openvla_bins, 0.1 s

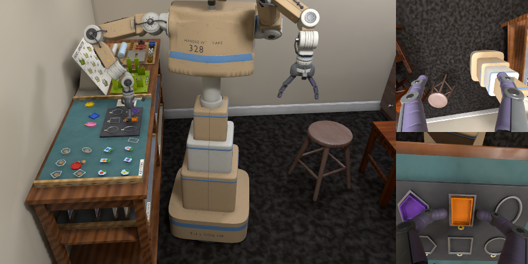R -355 -67 1907, 1 82 57, 6 57 -82, 49, tips 0 -33 131, 0 32 132. L 410 -150 1455, 2 81 58, -99 -6 11, 126, tips 0 75 146, 0 -74 147. Base. Camera 1070, -1 -82 -58

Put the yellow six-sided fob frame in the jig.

126 122 126 128 127 127 100 128 128 128 128 128 128 128 128 128 128 128 128 255 128 128 128 128 128 128 128 128 128
